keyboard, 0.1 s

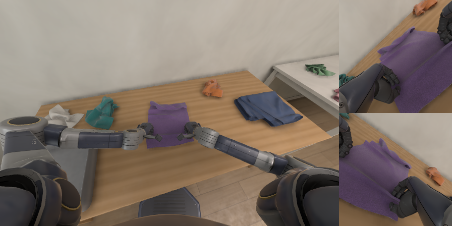R 108 608 316, -8 100 3, -12 -4 99, 19, tips 15 31 124, 22 64 125, 4 66 125, -13 64 122, -28 65 109. L -111 609 311, 7 100 4, -8 4 -100, 7, tips 16 -39 122, 21 -60 124, 4 -64 124, -12 -61 122, -28 -63 110. Base. Head 0 52. Camera 1425, 0 79 62, 100 0 0

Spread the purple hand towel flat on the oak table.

R> x19 thumb 1 10 -5 index 0 -5 -2 middle 0 -3 -1 L> x7 thumb 1 -6 -3 index 0 3 -2 middle 0 2 -1 little 0 1 0
